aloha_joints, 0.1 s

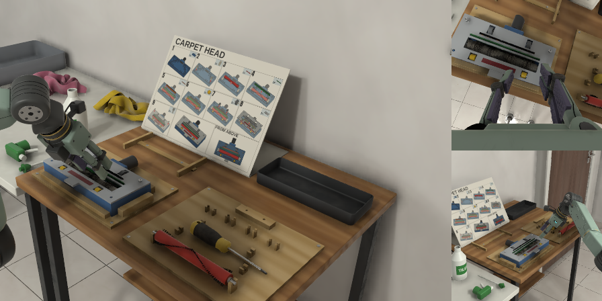R joints -104 90 64 141 94 84 -59, 583 181 111, 54 9 -84, 32 -94 10, 50. Torso joints 602. Base. Camera 20 -667 706, 68 55 -48, 65 -76 4
[-1.816, 1.578, 1.117, 2.469, 1.632, 1.458, -1.028, 0.42, 0.602, 0.000, 0.000, 0.000]

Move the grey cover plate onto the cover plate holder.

[-1.968, 1.457, 1.117, 2.442, 1.625, 1.394, -0.616, 0.42, 0.602, 0.000, 0.000, 0.000]
